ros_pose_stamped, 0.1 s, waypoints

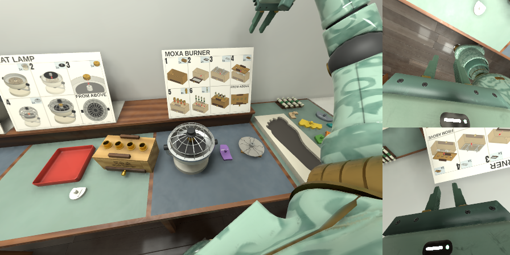R 547 -566 434, 48 -22 -85, 42 91 0, 29. L 385 366 259, 0 1 -100, -20 -98 -1, 38. Base. Head -32 45. Camera 166 -41 505, 60 -37 -70, -52 -85 0
right_pose: {position: {x: 0.5472, y: -0.5660, z: 0.4340}, orientation: {x: 0.207, y: 0.939, z: -0.058, w: 0.268}}
right_gripper: {position: 0.0294}
left_pose: {position: {x: 0.3854, y: 0.3660, z: 0.2589}, orientation: {x: -0.995, y: 0.102, z: 0.001, w: 0.007}}
left_gripper: {position: 0.0377}
base: {forward: 0.0000, left: 0.0000, turn_left: 0.000}
head: {pan: -0.551, tilt: 0.780}

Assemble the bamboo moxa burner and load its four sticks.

right_pose: {position: {x: 0.5465, y: -0.5674, z: 0.4335}, orientation: {x: 0.210, y: 0.940, z: -0.057, w: 0.264}}
left_pose: {position: {x: 0.3848, y: 0.3646, z: 0.2590}, orientation: {x: -0.995, y: 0.102, z: 0.001, w: 0.008}}
base: {forward: -0.0161, left: -0.0388, turn_left: 0.000}
head: {pan: -0.549, tilt: 0.780}
